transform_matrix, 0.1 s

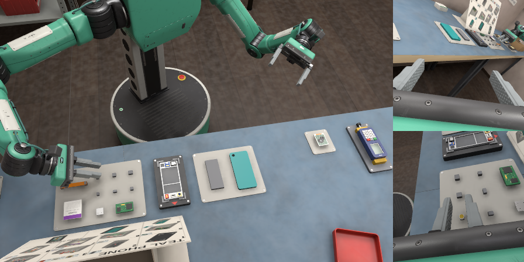R 549 -532 876, 37 74 -56, 90 -44 0, 22. L 615 175 914, 36 -92 -19, -85 -40 34, 110. Base. Camera 1087 -582 1755, -45 35 -82, 60 80 2
right matrix: 0.247 0.897 0.367 0.549 0.507 -0.442 0.740 -0.532 0.826 0.003 -0.564 0.876; gripper: 0.022
left matrix: 0.384 -0.852 0.356 0.615 -0.042 -0.401 -0.915 0.175 0.923 0.336 -0.190 0.914; gripper: 0.110
base: 0.000 0.000 0.000

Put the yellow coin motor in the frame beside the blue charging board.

right matrix: 0.248 0.897 0.365 0.545 0.510 -0.441 0.738 -0.541 0.824 0.003 -0.567 0.870
left matrix: 0.383 -0.853 0.356 0.615 -0.041 -0.400 -0.915 0.175 0.923 0.336 -0.188 0.914
